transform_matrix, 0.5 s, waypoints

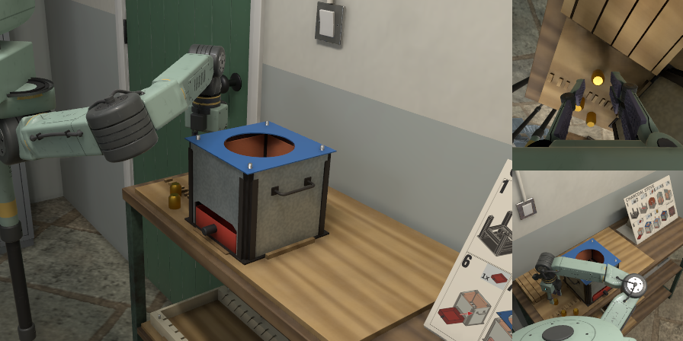R 595 108 72, 0 0 -100, 92 -40 0, 42. Base. Camera 691 -1162 600, 1 92 -39, 100 0 4
matrix: 0.397 0.918 0.001 0.595 0.918 -0.397 0.000 0.108 0.000 0.001 -1.000 0.072; gripper: 0.042
base: 0.000 0.000 0.000

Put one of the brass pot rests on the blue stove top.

matrix: 0.397 0.918 0.002 0.595 0.918 -0.397 0.001 0.108 0.001 0.001 -1.000 0.033
